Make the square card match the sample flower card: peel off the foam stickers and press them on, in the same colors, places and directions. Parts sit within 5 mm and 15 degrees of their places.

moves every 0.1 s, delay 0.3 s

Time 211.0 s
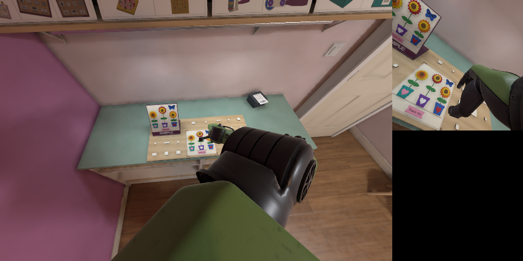C557 R525676355505600500498500600033t515514624i515579625m506543574r490540566e585607295 E454557

hold
hold
hold
hold
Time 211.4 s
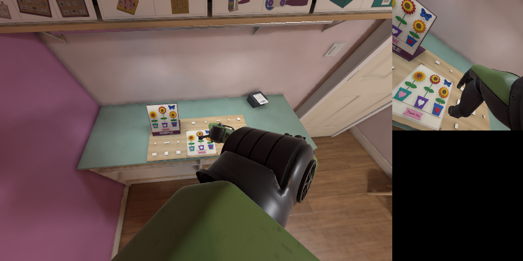C557 R525676356505600500501500600033t515514624i515579625m506543574r490540566e586607295 E454557

hold
hold
hold
hold
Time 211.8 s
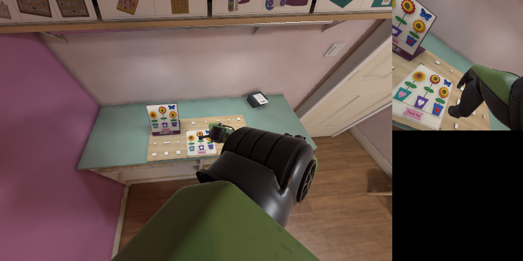C557 R525676356505600500501500600033t515514624i515579625m506543574r490540566e586607295 E454557

hold
hold
hold
hold
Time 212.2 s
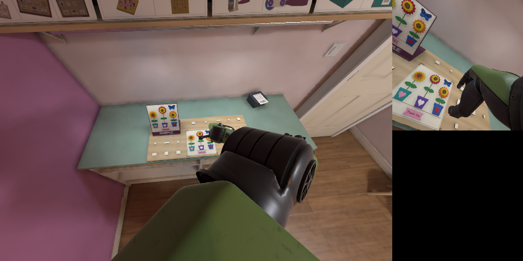C557 R525676356505600500501500600033t515514624i515579625m506543574r490540566e586607295 E454557

done
